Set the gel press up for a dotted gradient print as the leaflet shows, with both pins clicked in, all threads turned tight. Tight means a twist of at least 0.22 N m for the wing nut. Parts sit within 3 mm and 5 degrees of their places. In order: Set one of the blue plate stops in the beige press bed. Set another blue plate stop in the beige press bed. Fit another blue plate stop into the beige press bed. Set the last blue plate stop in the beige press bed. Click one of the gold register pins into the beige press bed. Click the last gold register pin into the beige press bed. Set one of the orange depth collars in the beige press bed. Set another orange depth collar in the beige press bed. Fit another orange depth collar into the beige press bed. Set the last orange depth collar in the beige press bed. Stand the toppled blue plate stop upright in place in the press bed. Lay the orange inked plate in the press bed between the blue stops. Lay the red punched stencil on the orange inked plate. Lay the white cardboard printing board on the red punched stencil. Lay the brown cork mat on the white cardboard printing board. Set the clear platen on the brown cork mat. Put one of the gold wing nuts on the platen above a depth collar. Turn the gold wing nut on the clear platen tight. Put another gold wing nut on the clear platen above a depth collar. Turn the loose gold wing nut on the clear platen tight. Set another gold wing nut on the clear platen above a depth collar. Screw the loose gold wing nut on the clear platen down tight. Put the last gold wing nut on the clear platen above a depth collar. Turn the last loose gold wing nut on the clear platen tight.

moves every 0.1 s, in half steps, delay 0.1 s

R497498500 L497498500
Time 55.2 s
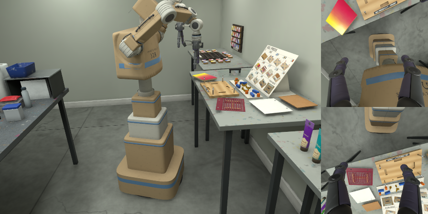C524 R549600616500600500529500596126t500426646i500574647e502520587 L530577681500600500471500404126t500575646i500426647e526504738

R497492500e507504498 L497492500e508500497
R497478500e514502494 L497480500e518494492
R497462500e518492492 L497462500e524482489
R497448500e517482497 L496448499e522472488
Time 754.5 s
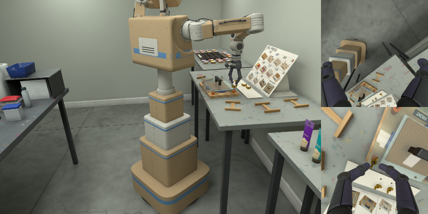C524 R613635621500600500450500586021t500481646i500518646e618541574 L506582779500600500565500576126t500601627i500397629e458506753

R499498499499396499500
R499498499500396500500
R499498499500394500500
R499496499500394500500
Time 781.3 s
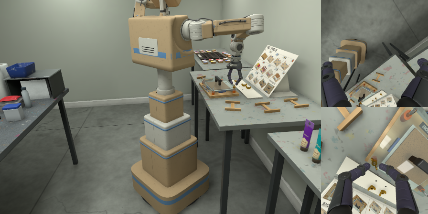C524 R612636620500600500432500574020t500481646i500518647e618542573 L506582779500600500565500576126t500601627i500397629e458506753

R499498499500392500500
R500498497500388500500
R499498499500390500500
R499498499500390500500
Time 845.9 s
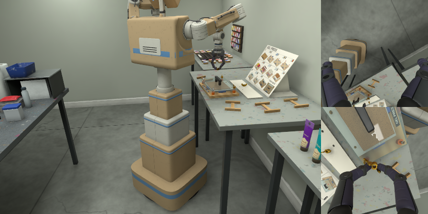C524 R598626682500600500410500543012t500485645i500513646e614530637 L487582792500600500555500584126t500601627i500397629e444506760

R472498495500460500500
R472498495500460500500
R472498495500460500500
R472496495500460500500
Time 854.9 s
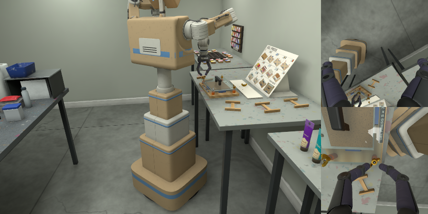C524 R572635681500600500401500483021t500481646i500518646e605536650 L487582792500600500555500584126t500601626i500397629e444507760

R500498497500392500500
R500498497500392500500
R498498496500392500500e489482506
R500496497500394500500
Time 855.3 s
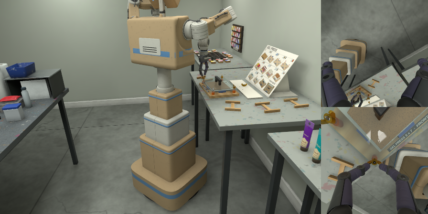C524 R572635680500600500440500420021t500481646i500518646e604533651 L487582792500600500555500584126t500601627i500397629e444507760

R500498497500394500500
R500516497500414500500
R500536497500442500500
R500532497500502500500
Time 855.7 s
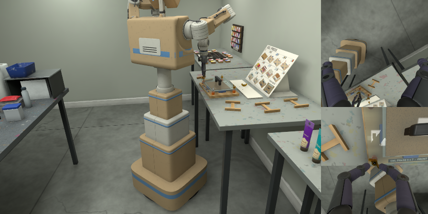C524 R572638680500600500502500400021t500481646i500518646e602530653 L487582792500600500555500584126t500601627i500397629e444507760

R500514497501564499500
R500500497503602500500e511514494
R498498496501610501500
R500498497500612500500t500500501
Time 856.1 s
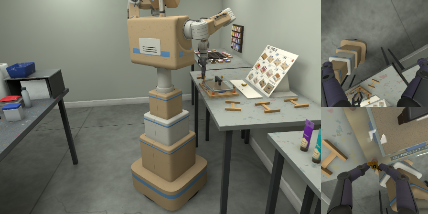C524 R572641680500600500458500409021t500481646i500519646e603535653 L487582792500600500555500584126t500601627i500397629e444506760

R500498497500610500500
R500496497500610500500t500502499i500497499e508512494
R500498497500614500500t500506498i500490497
R500498497500610500500t500507497i500489496
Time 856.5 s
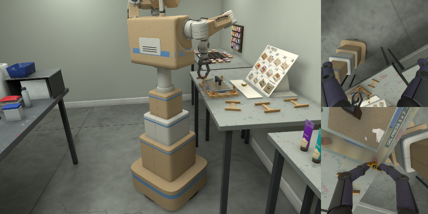C524 R572641680500600500406500466021t500481646i500518646e605539652 L487582792500600500555500584126t500601627i500397629e444506760

R500498497500610500500t500506498i500491497
R500498497500612500500t500501500i500498500
R500498497501612499500i500499500e506512497
R500496497501612499500
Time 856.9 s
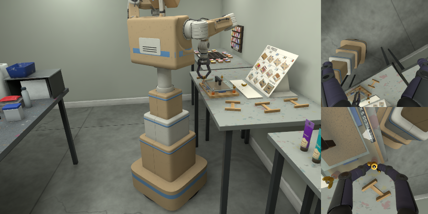C524 R572641680500600500410500543015t500483645i500515645e606543651 L487582792500600500555500584126t500601627i500397629e444506760

R500498497500610500500i500500501e500502500
R500498497500610500500
R500498497500610500500t500501500
R498498496501610501500t500499500
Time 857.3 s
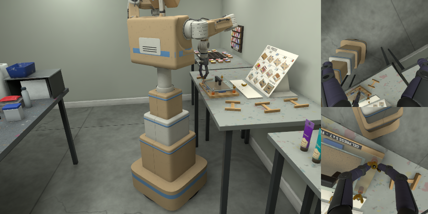C524 R572641680501600500466500594016t500483646i500516646e607544650 L487582792500600500555500584126t500601627i500397629e444506760

R498496496501610501500i500500499
R498480496e501494499 Le508500500
R500462497500502500500
R499464499500444500500
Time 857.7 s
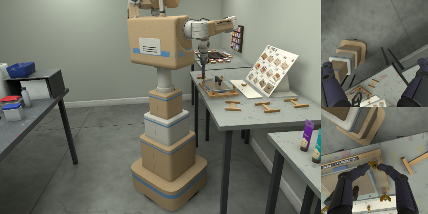C524 R572639680500600500523500597019t500482646i500517646e608547649 L487582792500600500555500584126t500601627i500397629e444506760

R500482497500408500500t500499500i500502501
R500496497500392500500
R500498497500386500500e492484506
R500498497500386500500
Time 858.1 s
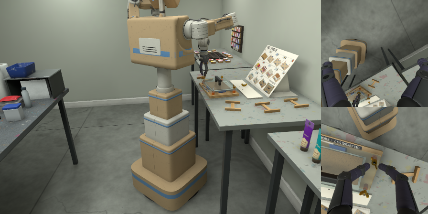C524 R572635680500600500460500591020t500481646i500518646e608542649 L487582792500600500555500584126t500601627i500397629e444506760

R500498497500386500500i500501500
R500496497500384500500
R500498497500388500500
R500498497500384500500
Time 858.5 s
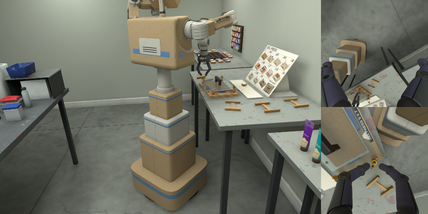C524 R572635681500600500406500534021t500481646i500518647e607539650 L487582792500600500555500584126t500601627i500397629e444506760

R501498496500384500500
R500498497500388500500
R500498497500386500500
R500498497500386500500e492482506
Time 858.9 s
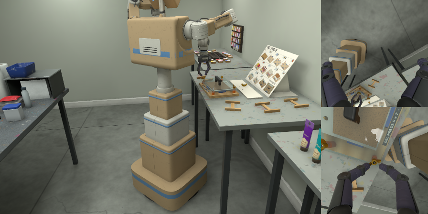C524 R572636680500600500410500456021t500481646i500519647e606537650 L487582792500600500555500584126t500601627i500397629e444506760

R500496497501384501500
R500496497500386500500
R501500496500388500500
R498516496500410500500
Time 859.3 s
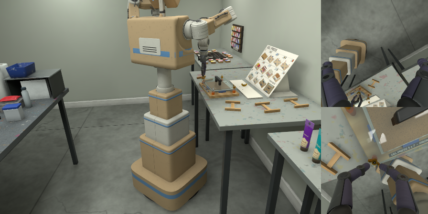C524 R572635680500600500471500404021t500481646i500519647e604533651 L487582792500600500555500584126t500601627i500397629e444506760

R500534497500440500500e495518512
R500532497501502501500e499524507
R500514497503566500500e507520498
R500500497501604499500e511518494
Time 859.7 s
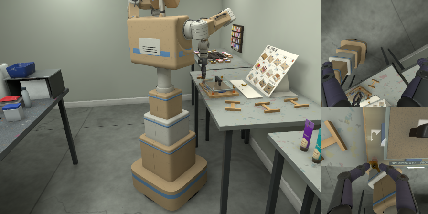C524 R572641680500600500494500400021t500481646i500519647e603535653 L487582792500600500555500584126t500601627i500397629e444506760

R500496497500610500500
R500498497500612500500
R500498497500610500500e507514495
R500498497500614500500
